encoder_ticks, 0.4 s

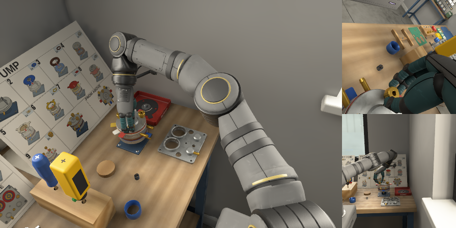R joints -126 -74 -113 43 -31 108 -121, 478 -204 107, 0 0 -100, -34 94 0, 13, tips 13 26 104, 20 52 105, 5 51 105. Torso joints 572. Base. Camera 143 204 638, 33 -64 -69, -90 -43 -3
620,1211,763,2541,1694,3272,673,13,13,26,104,20,52,105,5,51,105,572,0,0,2048

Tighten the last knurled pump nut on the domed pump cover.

770,1263,786,2748,1765,3054,916,0,15,40,100,19,47,103,5,45,103,572,0,0,2048
